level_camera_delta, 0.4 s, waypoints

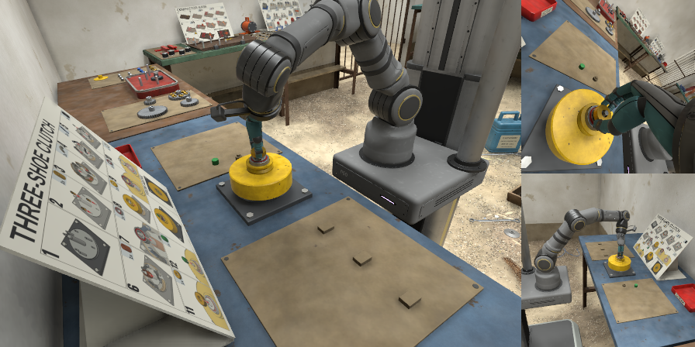R -30 297 556, 0 100 0, -11 0 99, 25, tips 13 20 104, 20 57 105, 5 57 105. Base. Camera 405, -4 54 84, 100 8 0

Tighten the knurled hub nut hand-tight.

R499500500500457500505t500497500i500502500m500502500
